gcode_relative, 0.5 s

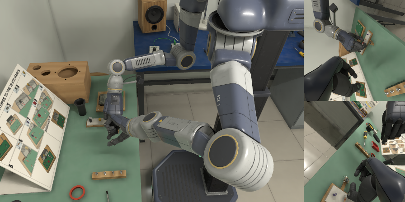R 412 27 46, 14 3 -99, -3 100 3, 9, tips 18 30 107, 18 64 108, 6 44 74, -10 40 66, -21 39 59. L 417 194 151, 67 13 -73, -18 98 1, 4, tips 15 -33 125, 16 -60 125, 6 -44 74, -10 -40 66, -21 -39 59. Base. Camera 309 741 855, -5 -72 -69, -100 6 1

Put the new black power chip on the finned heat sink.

T1 G91 G1 X-0.7 Y6.1 Z-30.5 A0.1 B7.3 C0.0 S8.9
T2 G91 G1 X0.0 Y0.0 Z0.0 A0.0 B0.0 C0.0 S4.3
